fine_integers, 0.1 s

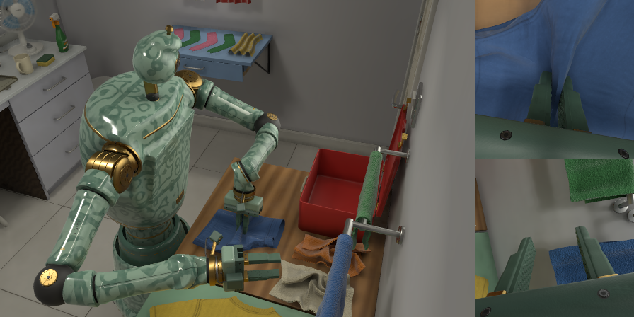R 591 -338 222, 91 40 -3, 3 1 100, 46. L 413 -76 18, -1 -21 -98, -100 2 1, 9. Base. Camera 752 -948 1026, -29 74 -61, 94 34 -4
59126,-33772,22170,10027,15386,14887,4587,41277,-7578,1793,20868,-21244,2092,907,0,0,0

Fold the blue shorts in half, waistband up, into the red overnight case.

59176,-33782,22132,10032,15390,14886,4587,41415,-7494,2044,20902,-21254,2110,428,7,3,0
